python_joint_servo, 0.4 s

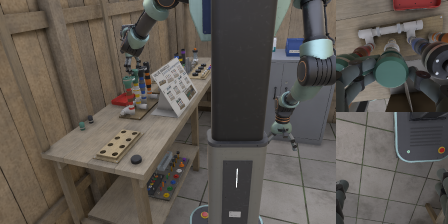R joints -40 0 92 0 -52 -90, 120 -235 750, 0 0 -100, 0 100 0, 126, tips 0 -75 146, 12 74 147, -12 74 147. L joints 30 37 65 32 -100 138, 522 530 1050, -1 0 -100, 89 -46 -1, 45, tips 0 31 146, 12 -31 146, -12 -30 147. Torso joints 917. Base. Camera -893 129 1451, 89 13 -43, 11 -99 -8
right.servo_j([-0.695, -0.003, 1.605, -0.001, -0.909, -1.575])
right.gripper.move(0.126)
right.move_thumb(0.000, -0.075, 0.146)
right.move_index(0.012, 0.074, 0.147)
right.move_middle(-0.012, 0.074, 0.147)
left.servo_j([0.518, 0.653, 1.138, 0.563, -1.739, 2.407])
left.gripper.move(0.045)
left.move_thumb(0.000, 0.031, 0.146)
left.move_index(0.012, -0.031, 0.146)
left.move_middle(-0.012, -0.030, 0.147)
torso.move(0.917)
base.move(0.000, 0.000, 0.000)

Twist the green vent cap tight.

left.servo_j([0.509, 0.652, 1.141, 0.568, -1.728, 1.813])
left.gripper.move(0.026)
left.move_thumb(0.000, -0.004, 0.130)
left.move_index(0.012, -0.004, 0.137)
left.move_middle(-0.012, -0.003, 0.137)
